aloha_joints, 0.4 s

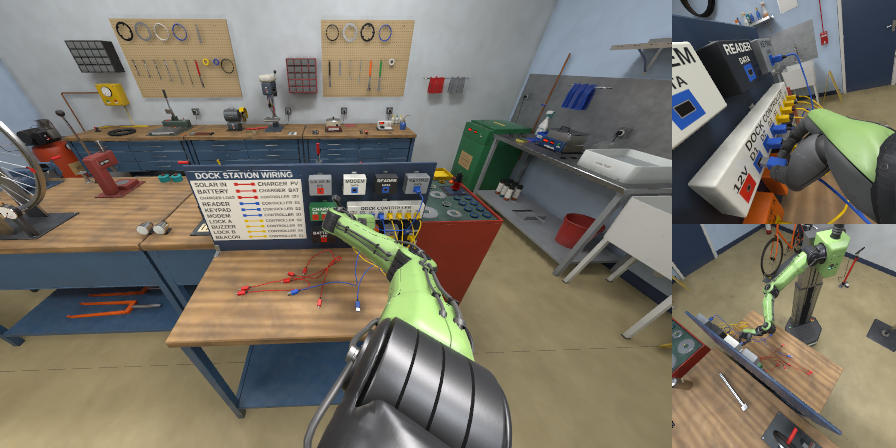R joints 9 61 71 -90 154, 370 -764 210, 35 -69 -63, -88 -47 1, 3, tips 20 34 124, 20 59 124, 7 45 62, -10 43 56. Torso joints 832. Base. Head -60 36. Camera 94 -76 724, 41 -70 -58, -86 -50 0
[0.152, 1.071, 1.242, -1.569, 2.681, 0.03, 0.020, 0.034, 0.124, 0.020, 0.059, 0.124, 0.007, 0.045, 0.062, -0.010, 0.043, 0.056, 0.832, 0.000, 0.000, 0.000, -1.044, 0.620]

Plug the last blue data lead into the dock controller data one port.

[0.165, 1.071, 1.224, -1.553, 2.662, 0.00, 0.023, 0.058, 0.113, 0.020, 0.036, 0.114, 0.007, 0.044, 0.063, -0.010, 0.042, 0.056, 0.832, 0.000, 0.000, 0.000, -1.043, 0.620]
